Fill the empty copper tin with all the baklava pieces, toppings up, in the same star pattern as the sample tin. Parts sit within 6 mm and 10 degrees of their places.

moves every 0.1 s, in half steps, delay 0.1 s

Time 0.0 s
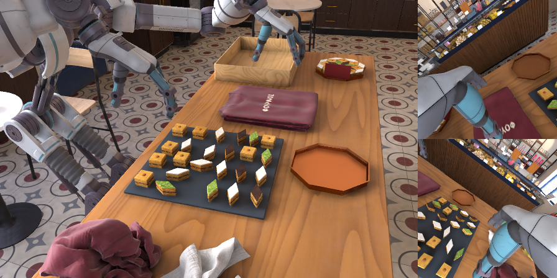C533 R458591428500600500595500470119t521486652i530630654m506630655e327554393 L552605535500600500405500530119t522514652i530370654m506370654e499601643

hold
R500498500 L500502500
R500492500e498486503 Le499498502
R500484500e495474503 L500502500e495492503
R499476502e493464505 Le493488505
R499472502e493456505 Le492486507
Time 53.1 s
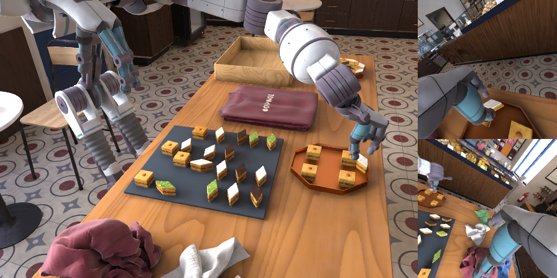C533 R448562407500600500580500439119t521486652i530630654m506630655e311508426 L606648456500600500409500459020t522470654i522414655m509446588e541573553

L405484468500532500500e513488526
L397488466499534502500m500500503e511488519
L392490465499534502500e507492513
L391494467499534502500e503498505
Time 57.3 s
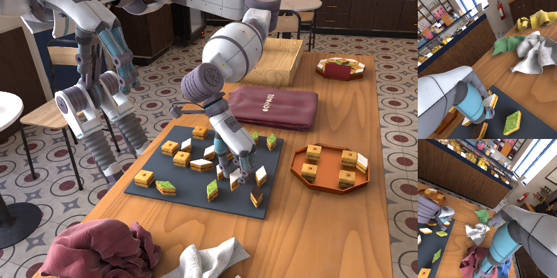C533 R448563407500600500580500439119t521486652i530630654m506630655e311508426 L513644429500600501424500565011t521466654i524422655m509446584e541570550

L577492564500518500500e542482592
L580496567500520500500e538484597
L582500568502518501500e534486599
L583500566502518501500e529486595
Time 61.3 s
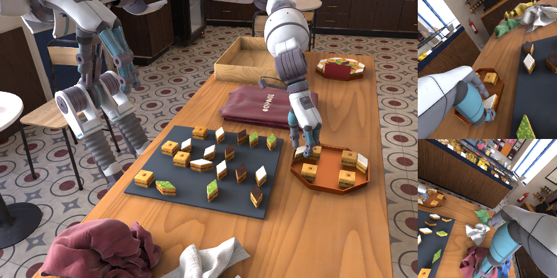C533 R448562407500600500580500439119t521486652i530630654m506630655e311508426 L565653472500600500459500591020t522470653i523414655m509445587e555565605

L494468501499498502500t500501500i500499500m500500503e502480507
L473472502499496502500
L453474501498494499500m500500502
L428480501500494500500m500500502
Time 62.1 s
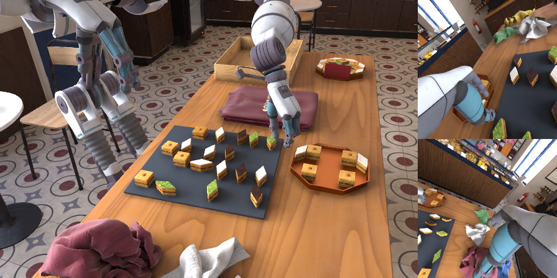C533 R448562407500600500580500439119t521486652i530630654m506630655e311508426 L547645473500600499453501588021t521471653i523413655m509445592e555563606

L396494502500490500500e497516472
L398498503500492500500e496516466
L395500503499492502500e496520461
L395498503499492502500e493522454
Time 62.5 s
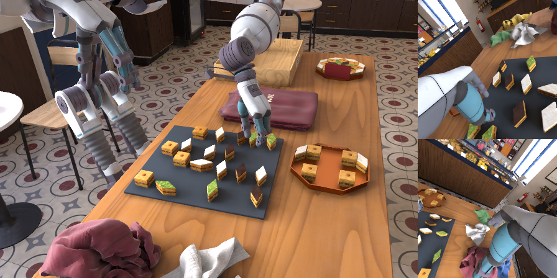C533 R448562407500600500580500439119t521486652i530630654m506630655e311507426 L528644473500600499448501585021t521471653i523413655m509446592e555566601

L398502503502490501500e491526447
L405506503502490501500e489528443
L416510502500492500500e488526447
L435514502500494500500
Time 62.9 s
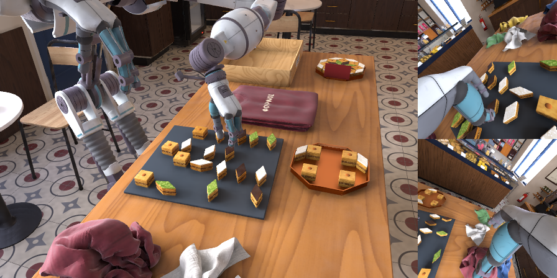C533 R448562407500600500580500439119t521486652i530630654m506630655e311507426 L505644474500600499442501581021t521471653i523413655m509446592e553571591

L457510499500496500500
L476508501
L489504501
hold
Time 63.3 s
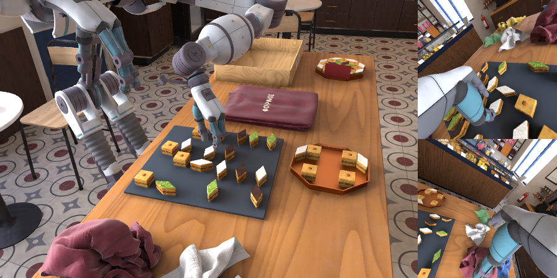C533 R448562407500600500580500439119t521486652i530630654m506630655e311507426 L495647474500600499439501579021t521471653i523413655m509446592e551576584

hold
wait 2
L500500500500498500500
hold
hold
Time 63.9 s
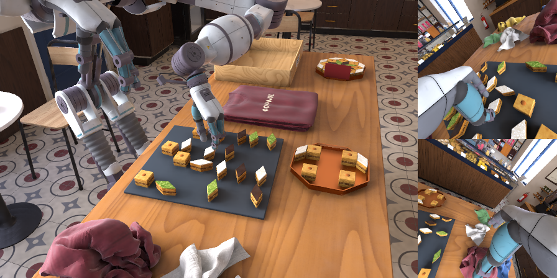C533 R448562407500600500580500439119t521486652i530630654m506630655e311508426 L494647474500600499439501579021t521471653i523413655m509446592e551576584

hold
L499516502502502501500
L498532503
L499542502e496518499
L500538500t500499500i500501500
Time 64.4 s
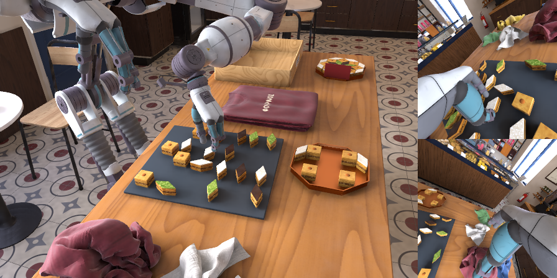C533 R448562407500600500580500439119t521486652i530630654m506630655e311508426 L494650475500600500439500580021t521471653i523413655m509446592e550578584

L500528500t500495500i500504500
L499516502
L500506500t500496500i500504500
L500502500t500496500i501504500
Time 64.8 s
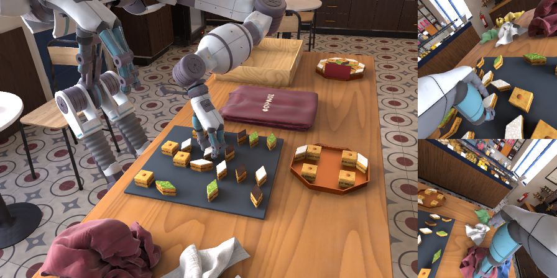C533 R448562407500600500580500439119t521486652i530630654m506630655e311508426 L494656475500600500439500580016t521467653i523416655m509446592e550581584

Li501504500
L500496500t500496500i501504500
L500486500t500498499i500502499
L500470500t500495499i500505499m500500497
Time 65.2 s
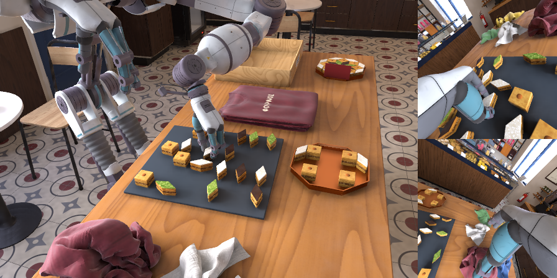C533 R448562407500600500580500439119t521486652i530630654m506630655e311508426 L494656475499600500439500580012t522465653i523419655m509446592e550581584

L500454500m500501496e507470495
L503446500t501494499i501506499e507464495
L517456491501490498500m500500496e505472491
L535474482500480500500i501506499m500500496e500488487
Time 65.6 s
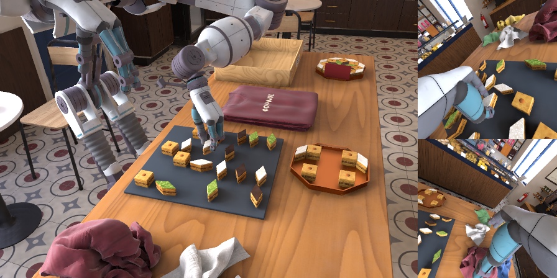C533 R448562407500600500580500439119t521486652i530630654m506630655e311508426 L494648475500600500439500580011t521464653i523419655m509447589e551576584

L554488471502470501500m500500496e498498480
L567492467502464501500m500500496e496500476
L577492462500460500500e494500472
L580494461498458499500e491500470
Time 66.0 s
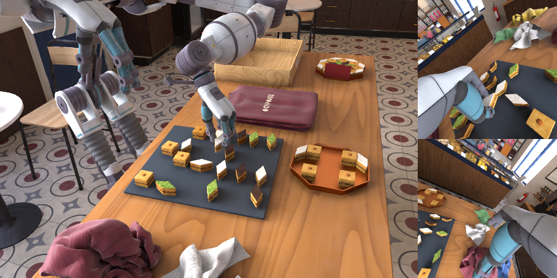C533 R448562407500600500580500439119t521486652i530630654m506630655e311508426 L504644470499600500425499567011t522464653i523420655m509447584e551575581

L581496460501458498500m500499498e491504467
L582496458501458498500e489504463
L579502458501460498500e488506460
L581502460500460497500e487504459
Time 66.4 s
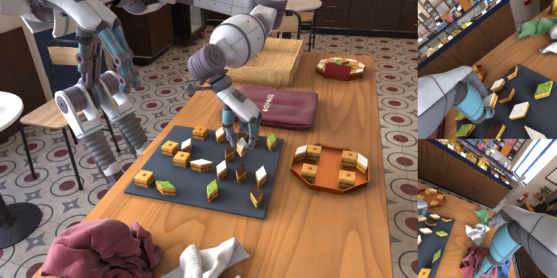C533 R448562407500600500580500439119t521486652i530630654m506630655e311507426 L521643462499600501409499542011t522464653i523420655m509446581e549575574

L581502460498458499500e485504458
L581502460498458499500e483504453
L581502460500460497500e482504449
L578504460501460498500e477506446
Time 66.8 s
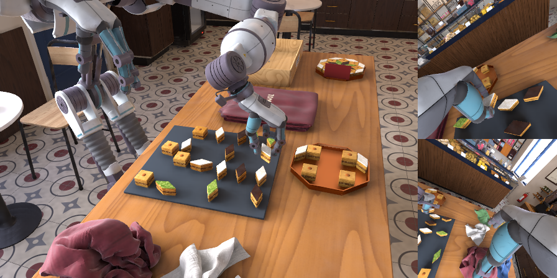C533 R448562407500600500580500439119t521486652i530630654m506630655e311507426 L537642453499600500401499514011t522464653i523420655m509445581e546576566

L581504460501458498500e474504443
L579506458500458497500e470504438
L576512463500460497500e467506435
L567512464500462497500e464504436
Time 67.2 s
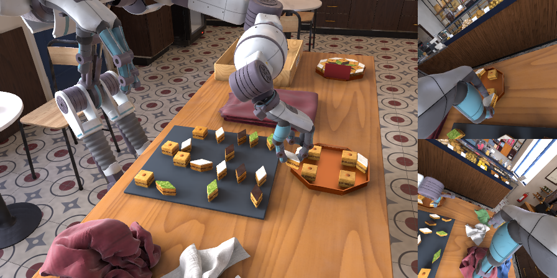C533 R448562407500600500580500439119t521486652i530630654m506630655e311507426 L552643446499600500401499488011t522464653i523420655m509445581e541577554

L552512473500468497500
L535512482500476497500
L520508491498486499500
L509502495498492499500
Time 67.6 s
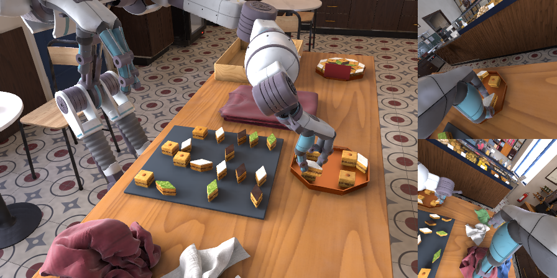C533 R448563407500600500580500439119t521486652i530630654m506630655e311507426 L565645440499600500407499462011t522464653i523420655m509445581e535578543

L504500498
hold
hold
hold
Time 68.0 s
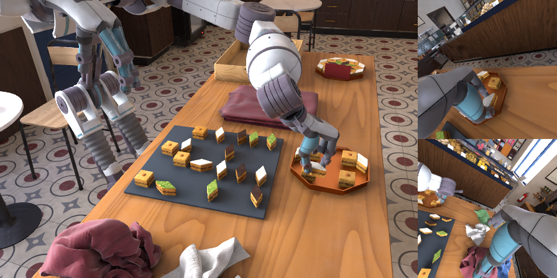C533 R448562407500600500580500439119t521486652i530630654m506630655e311508426 L567645439500600500409500459011t522464653i523420655m509445581e533578541

hold
L500506500500498500500
L501514498501496498500
L501520498
L498522499
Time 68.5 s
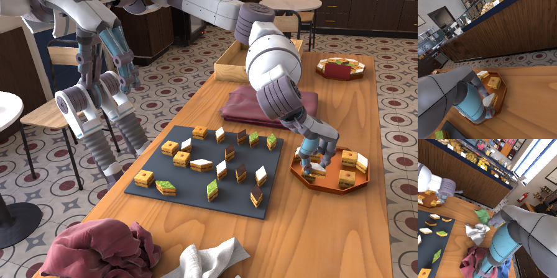C533 R448562407500600500580500439119t521486652i530630654m506630655e311508426 L567646439500600500409500458011t522464653i523420655m509445581e533579541

L500524500
L500526500t501495499i500504499
L500522500t500498500i500501500
L499516502t500501500i500499500
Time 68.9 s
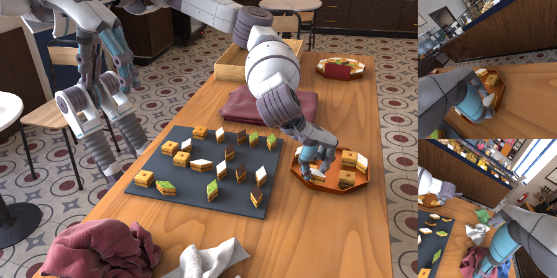C533 R448562407500600500580500439119t521486652i530630654m506630655e311508426 L567652438500600500409500458011t522464653i523420655m509445581e531581540

L500508500
Lt500501500i500499500
Lt500501500i500499500
Lt500503500i500497500
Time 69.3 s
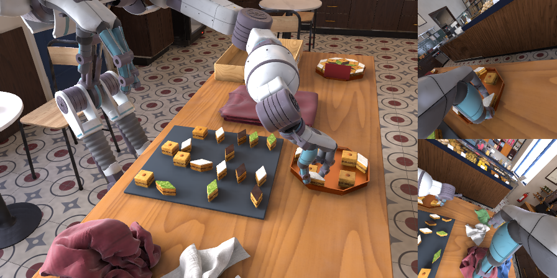C533 R448562407500600500580500439119t521486652i530630654m506630655e311508426 L567654438501600500409501458014t521466653i523418655m509445581e531583540

Lt500504500i500497500
Lt500503500m500500503
L500498500t500501500i499499500m500500507
L500494500m500500508
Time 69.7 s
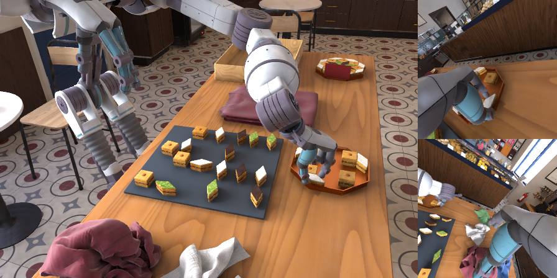C533 R448562407500600500580500439119t521486652i530630654m506630655e311508426 L567654438501600500409501458018t521469653i523415655m509445582e531583540

L500488500m500500507e504486501
L500476500m500501504
L496466502502502501500t500501500i500499500m499500503
L478468505500506503500t500502500i500498500
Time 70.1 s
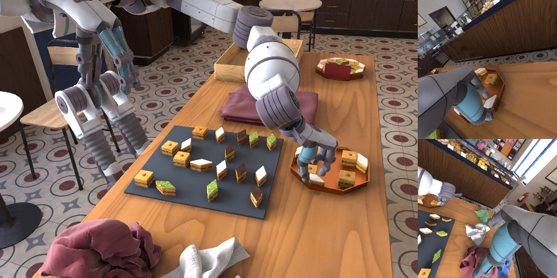C533 R448562407500600500580500439119t521486652i530630654m506630655e311508426 L567652438501600500409501458018t521469653i522415655m509446590e532580540

L458472507499510502500m500499502
L437476508500516500500
L422480512500518500500m500500501e517496524
L409488514502520501500e514498521
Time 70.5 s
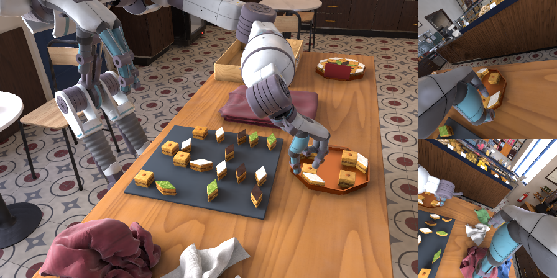C533 R448562407500600500580500439119t521486652i530630654m506630655e311508426 L559645440500600500407500464021t521471653i522413655m509445593e535579544

L408494516502520501500e511502519
L409500514500520503500e506508515
L422508512500520503500e503510512
L441514509502516501500e501510508
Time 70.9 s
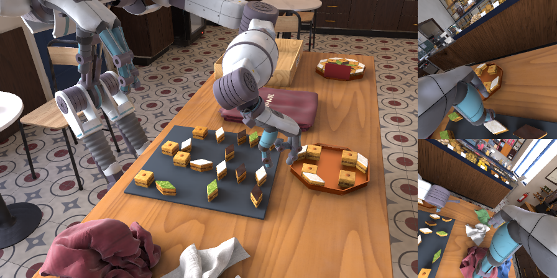C533 R448562407500600500580500439119t521486652i530630654m506630655e311508426 L541644443500600500403500478021t521471653i523413655m508446593e537579548

L462516506502510501500
L479512504500506503500
L492506501
hold
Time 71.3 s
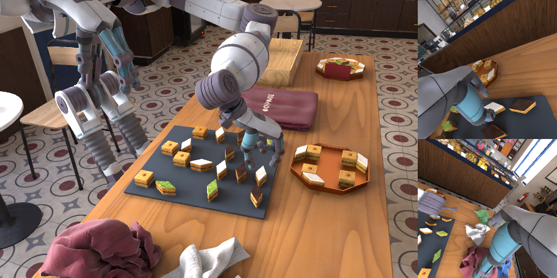C533 R448562407500600500580500439119t521486652i530630654m506630655e311508426 L532646444500600500401500486021t521471653i523413655m508446593e537581549

L498502499500500500500
L500498500
hold
hold
